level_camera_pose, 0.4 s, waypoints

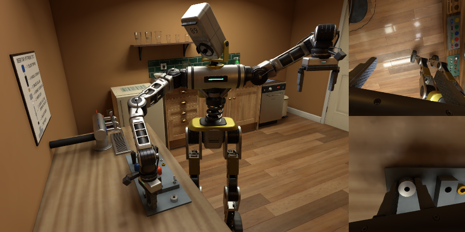R -121 617 698, 0 100 0, -57 0 82, 31. L 558 219 862, 0 100 0, -100 0 7, 110. Base. Camera 641, -2 34 94, 100 5 0
R470654425500600500443500582031 L640555465500600500400500507110 B500500500

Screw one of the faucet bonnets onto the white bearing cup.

R465642432500600500441500581000
